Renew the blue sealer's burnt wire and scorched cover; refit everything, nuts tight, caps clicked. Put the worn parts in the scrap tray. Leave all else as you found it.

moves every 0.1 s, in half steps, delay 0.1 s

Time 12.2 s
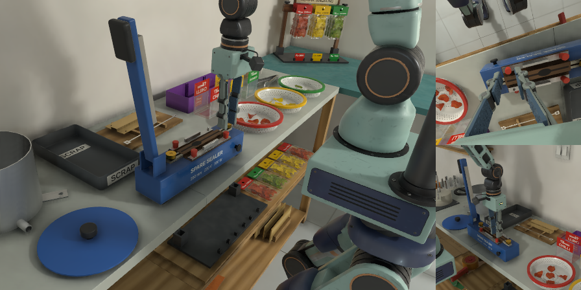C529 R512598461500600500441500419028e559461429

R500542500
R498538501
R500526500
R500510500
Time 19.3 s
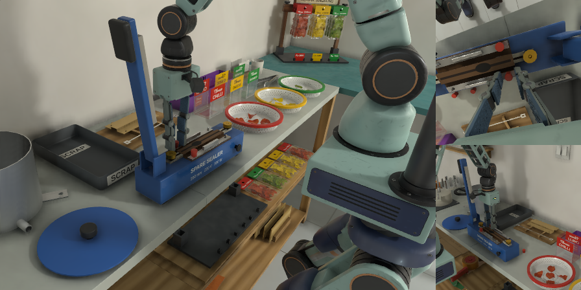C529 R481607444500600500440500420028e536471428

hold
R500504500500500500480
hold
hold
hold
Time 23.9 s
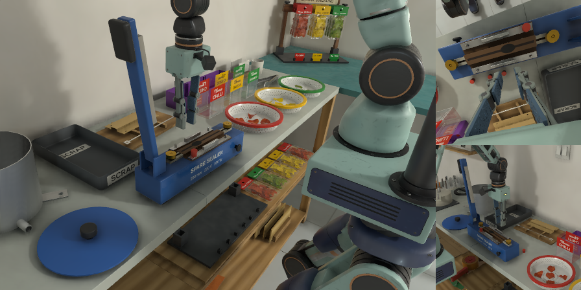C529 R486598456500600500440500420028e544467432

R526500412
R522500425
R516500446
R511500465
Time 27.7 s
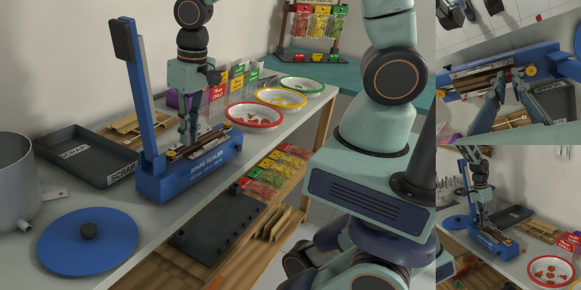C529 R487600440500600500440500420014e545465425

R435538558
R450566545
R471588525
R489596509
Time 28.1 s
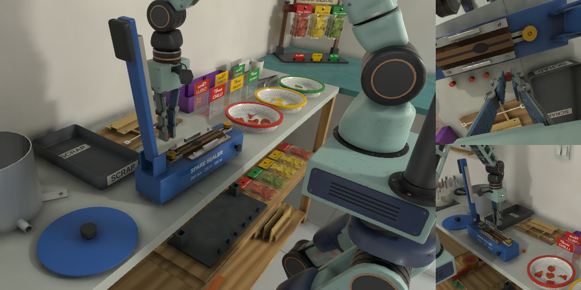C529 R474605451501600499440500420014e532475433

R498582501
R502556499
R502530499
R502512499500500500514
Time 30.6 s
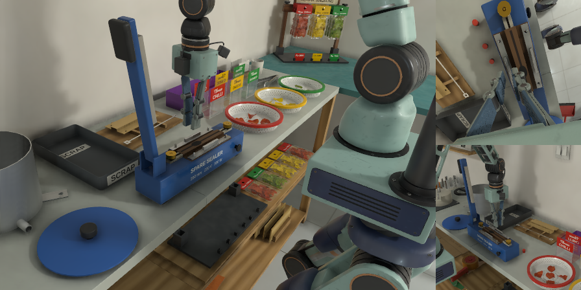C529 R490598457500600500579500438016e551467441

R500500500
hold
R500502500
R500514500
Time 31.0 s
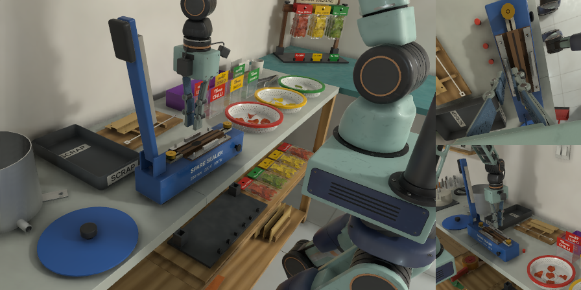C529 R490599457500600500581500441016e551467441

R498528501
R498534501
R500534500
R500522500500502500500
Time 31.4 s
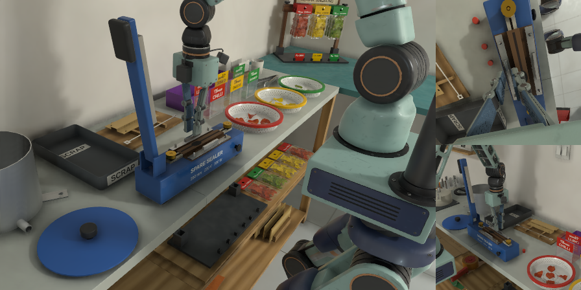C529 R490604457500600500581500441016e548469443

R500510500
hold
hold
R498504501500500500484
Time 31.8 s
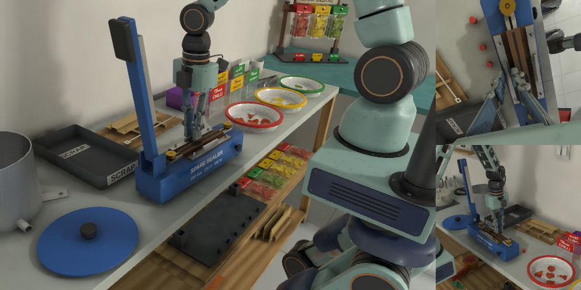C529 R490606457500600500580500440016e546470444

hold
R498504501
hold
hold
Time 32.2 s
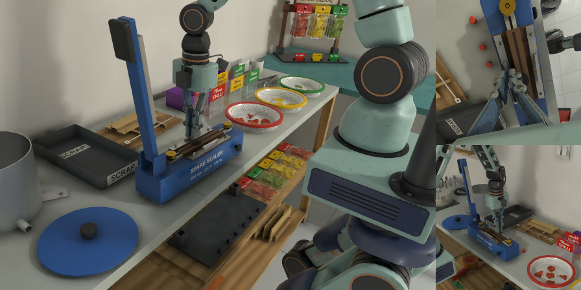C529 R490606457500600500580499440005e546470445

hold
hold
hold
R502502499509500511500
R503500498515500521500
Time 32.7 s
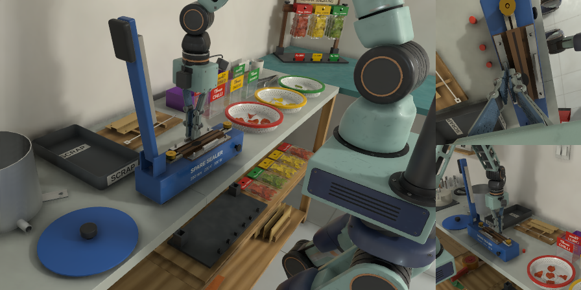C529 R490606457500600500580499440005e546470444

R503498498513500518500
R502494499509500511500
R500490500501500502500
R498484501496500493500
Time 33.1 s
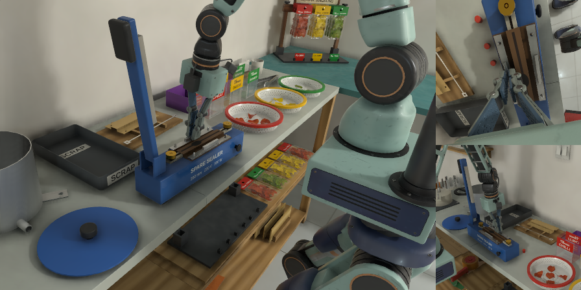C529 R491606456488599509580515441005e550466438

R497482502492500486500
R497480502489500486500
R497480502491500489500
R495482503493500492500
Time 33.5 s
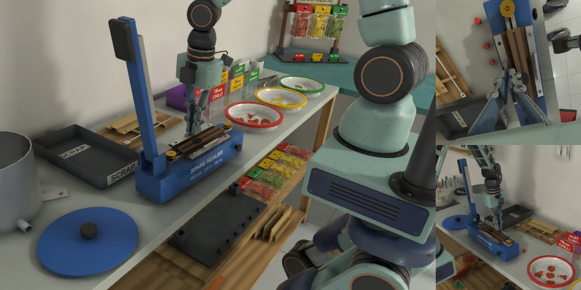C529 R490602457497600503580505441005e550467441

R497488502
R500496500
hold
hold
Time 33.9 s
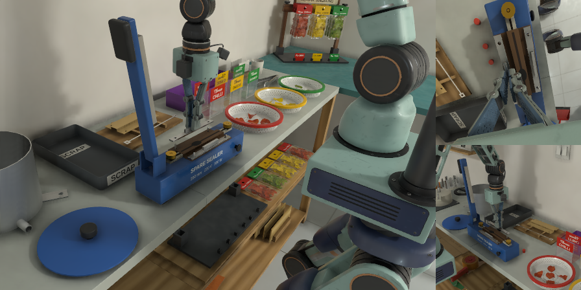C529 R490600457500600500580500441005e550467442

R494490509
R484480519
R464486541
R444498562
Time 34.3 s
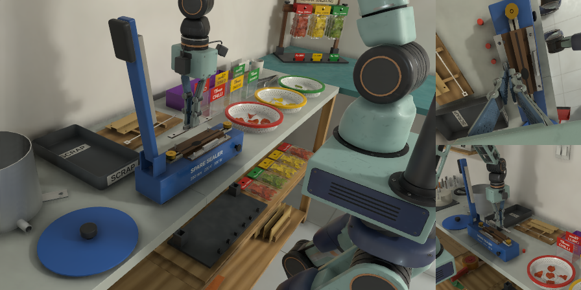C529 R488598459500600500581500441005e550467442

R434508576
R434516576
R446542561
R459570544
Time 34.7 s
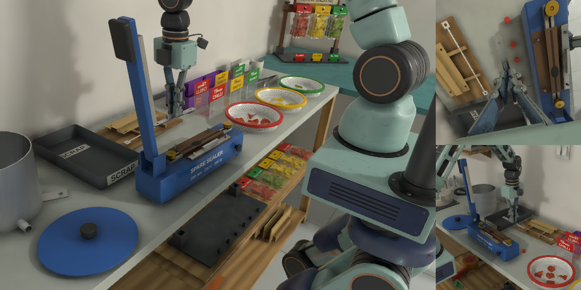C529 R476598472501600499580499441005e541476452

R479590522
R492594507
R500578500
R502558499
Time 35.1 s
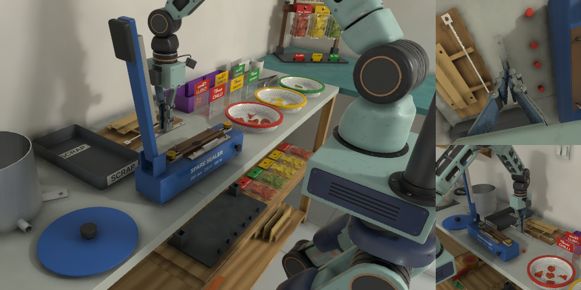C529 R469617480500600500580499441005e531488459

R501530497
R499512498500500500512
hold
hold
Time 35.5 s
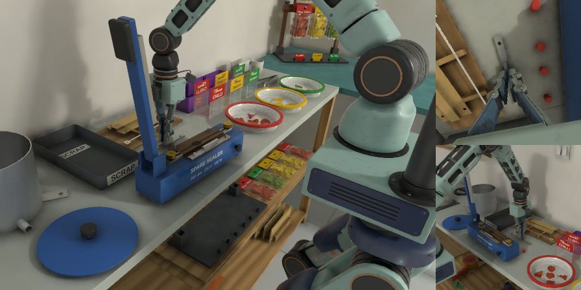C529 R469625480500600500580500441008e528492461

hold
hold
hold
R500482500
R500462500
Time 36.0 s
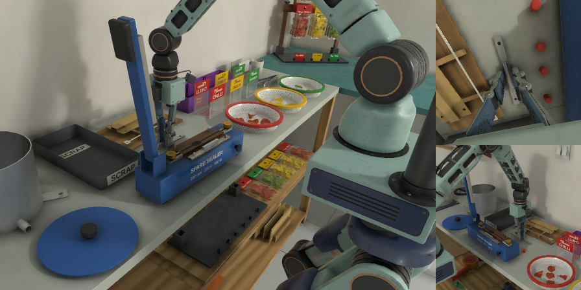C529 R469625480500600500580500441018e528492461

R500434500
R502416499500500500497
R509410492
R519418481
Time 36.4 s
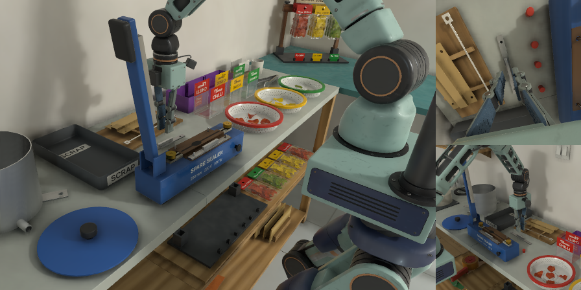C529 R469612480500600500580500441016e533485458

R535440465
R553462449
R565482437
R570494430
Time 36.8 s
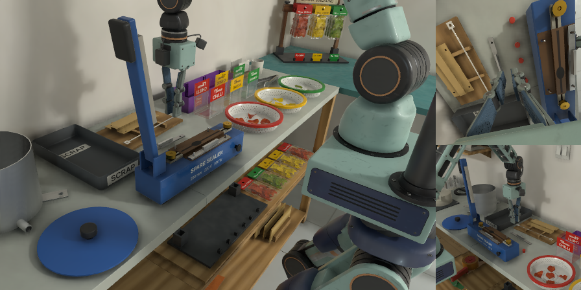C529 R477598473500600500580501441015e543474451

R570500430
R569502432
R565502437
R557502444
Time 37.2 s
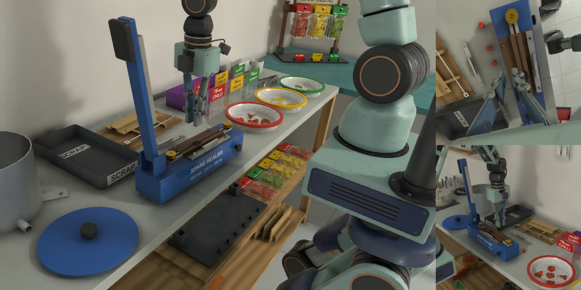C529 R492597458499600501580501441015e553465441

R542506461
R525508475
R510504489
hold
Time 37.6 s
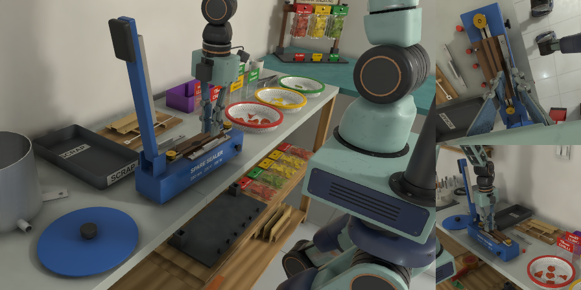C529 R502599448500600500580501441015e558462435

R500500500
hold
R500502500
R500514500
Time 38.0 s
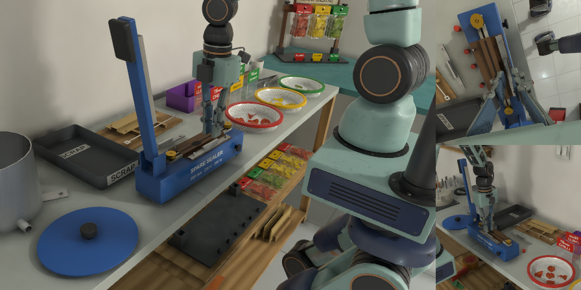C529 R502599448500600500580500441015e558462435

R498528501
R498536501
R501534502
R503522501
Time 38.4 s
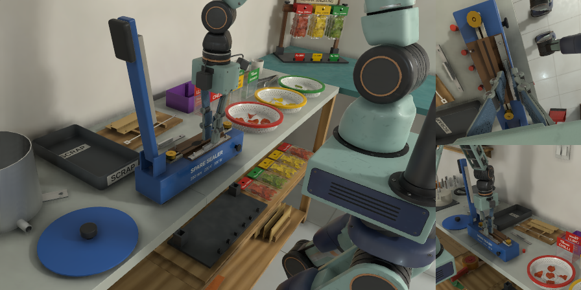C529 R502604448500600500580500441015e554464437

R500510500
hold
hold
R500504500499500498485
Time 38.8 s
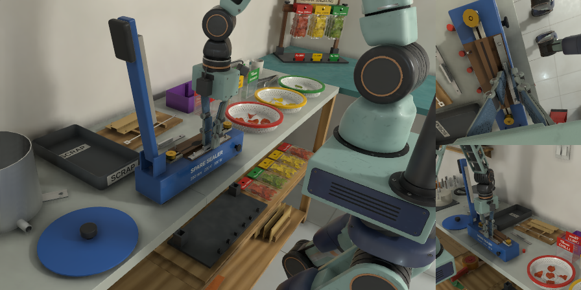C529 R502607448500600500580500441015e553465438

hold
hold
hold
R500502500
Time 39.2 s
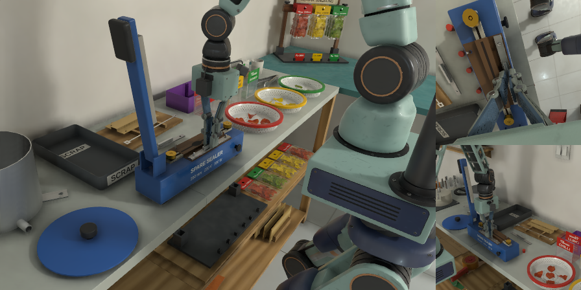C529 R502607448500600500580500441006e552465439

hold
hold
hold
R497500502490500487500
R495500503480500475500
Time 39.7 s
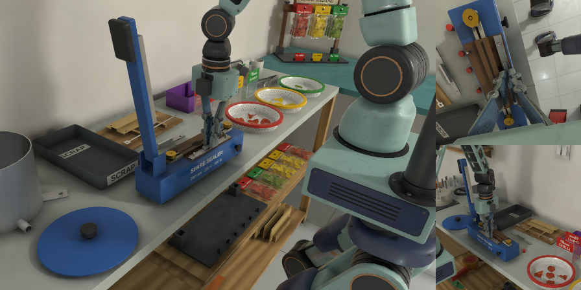C529 R502607448502600499581498441005e552465439

R493500504477500470500
R495498503479500473500
R497498502484500482500
R498498501491500489500
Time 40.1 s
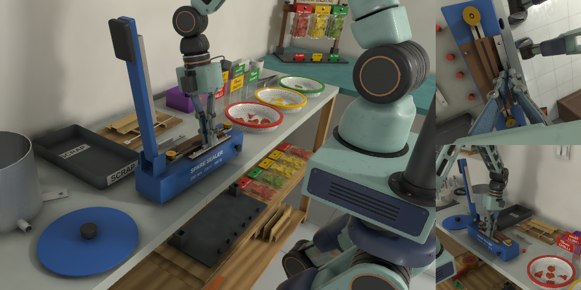C529 R501606449523596483577471443005e544473449

R500496500499500498500
R500494500505500504500
R503488498511500514500
R505486497516500523500
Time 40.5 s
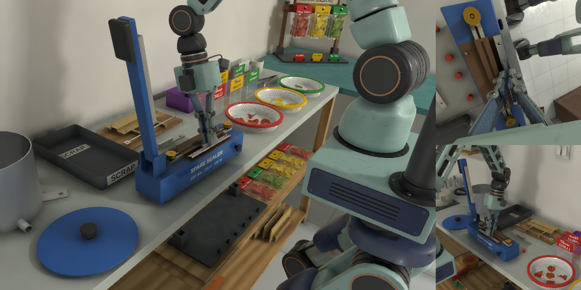C529 R501606449523596483577472443005e543474450

R505480497520500525500
R504478495519500524500
R502480496514500519500
R502484499508500514500
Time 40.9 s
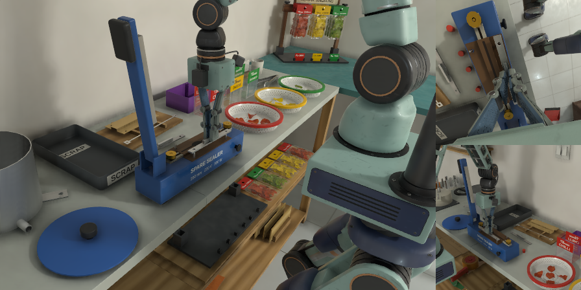C529 R502602448506600496580492441005e553465440

hold
R500498500
R500500500
hold
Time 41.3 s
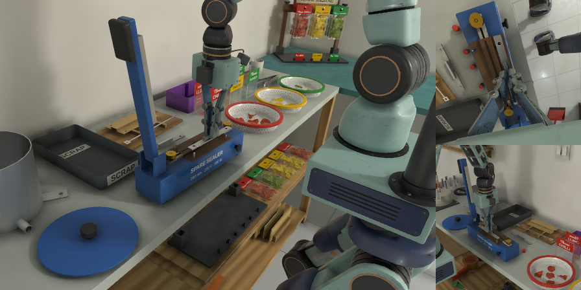C529 R502600448500600499581499441005e557463436

R501498502
R496490509
R492482521
R484486550
R475494578
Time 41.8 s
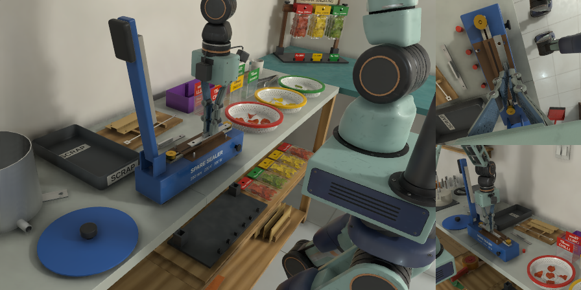C529 R501598450500600499581499441005e558462436

R469502596
R468502601503500501500
R468506601
R468516597
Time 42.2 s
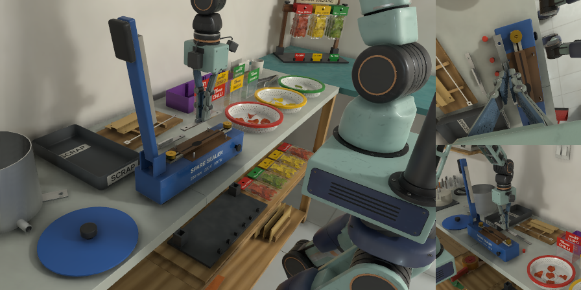C529 R496598467501600499580499441005e554467446

R474544577
R483572553
R491590527
R495594508
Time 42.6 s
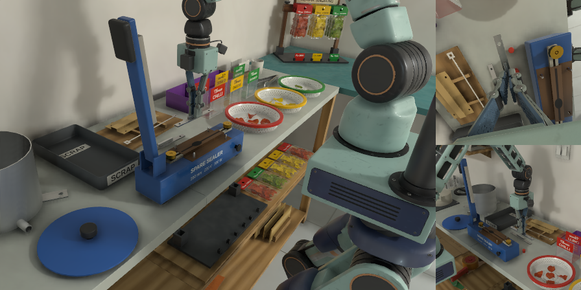C529 R490604486501600499581499441005e547477459

R499578498
R501554497
R501528497
R502512499500502500512
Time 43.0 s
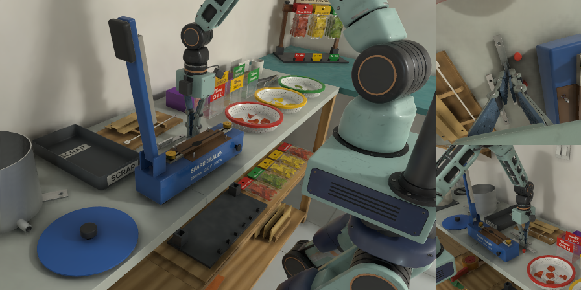C529 R489624488500600500581500441005e539486464

hold
R500500500500500500500
hold
hold
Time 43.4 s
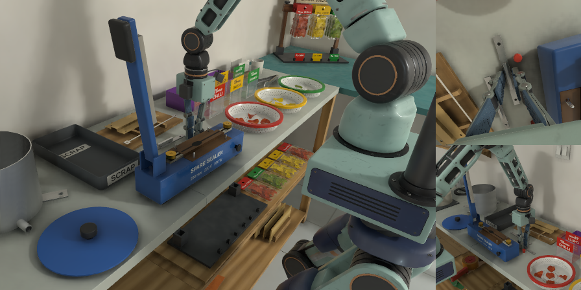C529 R489625488500600500580500440018e539486465

hold
R500482500
R500462500
R502434499
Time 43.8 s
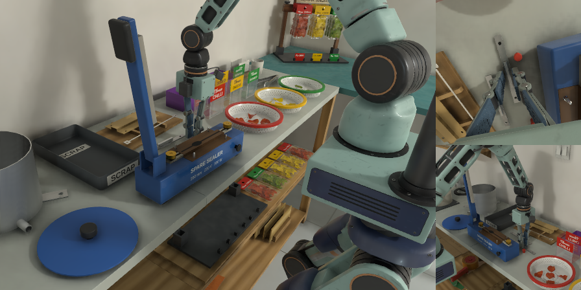C529 R489622488500600500580500440018e539485464

R501416497500500500518
R502410487
R505418474
R509440445
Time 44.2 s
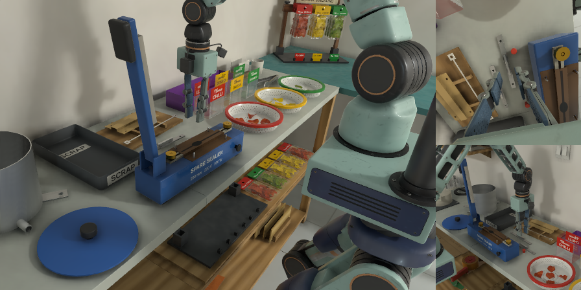C529 R489605486500600500580500440036e547476458

R514464423
R518484410
R520496406
R519502409
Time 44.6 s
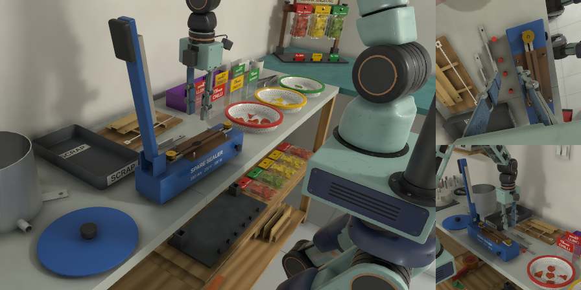C529 R493597469500600501580501440036e553468447

R515504421
R510506443
R507508465
R504504484
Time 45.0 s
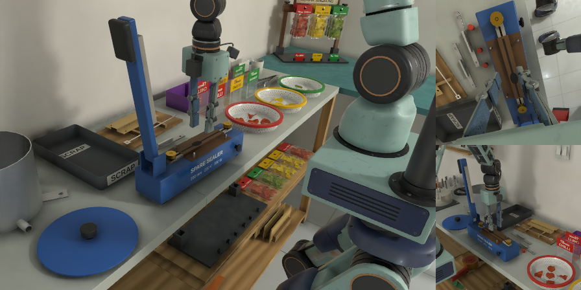C529 R496598454500600501580501440036e554464439

hold
hold
hold
R500516500
